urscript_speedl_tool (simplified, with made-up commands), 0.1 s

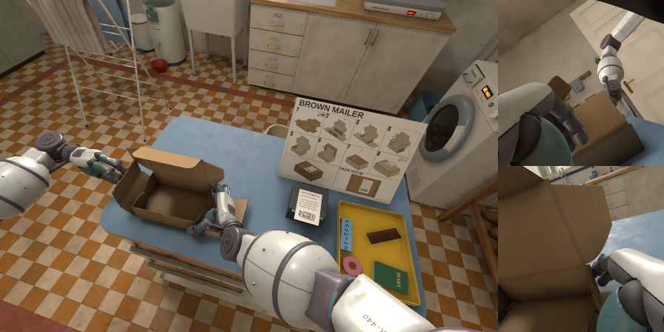R -129 697 358, -73 65 23, 32 2 95, 119, tips 18 -19 144, 29 148 142, 5 147 143. L -411 666 445, 74 63 -22, -61 77 18, 36, tips 21 -29 154, 30 -86 155, 6 -86 155. Base. Camera 730, 4 79 61, 100 -5 0

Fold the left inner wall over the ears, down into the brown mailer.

right: speedl(in_tool([0.000, 0.000, 0.000, 0.00, 0.00, 0.00]), a=5)
right: rq_move(0)
right: set_thumb([0.015, -0.001, -0.002])
right: set_index([0.000, 0.000, 0.000])
right: set_middle([0.000, 0.000, 0.000])
left: speedl(in_tool([0.034, -0.056, -0.030, -0.25, -0.08, -0.05]), a=5)
left: rq_move(177)
left: set_thumb([0.000, 0.000, 0.000])
left: set_index([0.000, 0.000, 0.000])
left: set_middle([0.000, 0.000, 0.000])
set_base([0.000, 0.000, 0.00])
